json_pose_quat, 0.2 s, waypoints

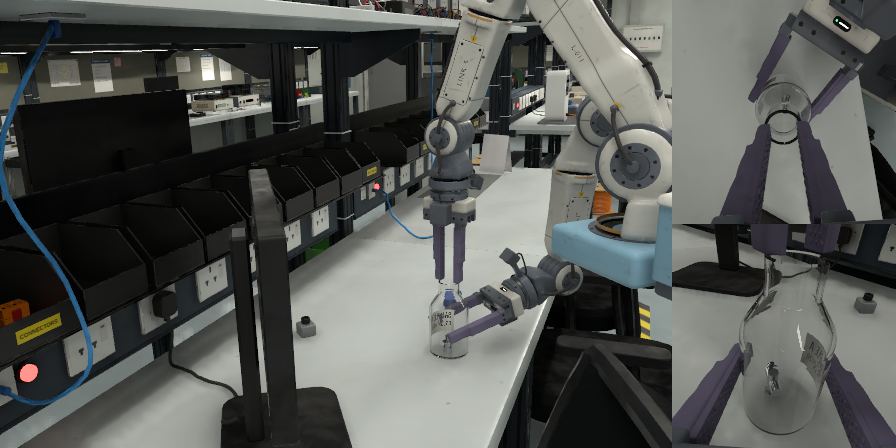R 532 354 50, 5 96 -28, 100 -5 0, 69. L 530 348 151, 0 0 -100, -84 -55 0, 24. Camera -384 855 532, 92 -30 -26, -32 -95 -4
{"right": {"position": [0.532, 0.354, 0.050], "rotation": [0.411, -0.582, -0.551, -0.434], "gripper": 0.069}, "left": {"position": [0.530, 0.348, 0.151], "rotation": [0.002, 0.879, -0.477, 0.000], "gripper": 0.024}}

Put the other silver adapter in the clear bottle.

{"right": {"rotation": [0.412, -0.578, -0.552, -0.437], "gripper": 0.059}, "left": {"position": [0.534, 0.354, 0.175], "rotation": [-0.002, 0.879, -0.476, -0.001]}}
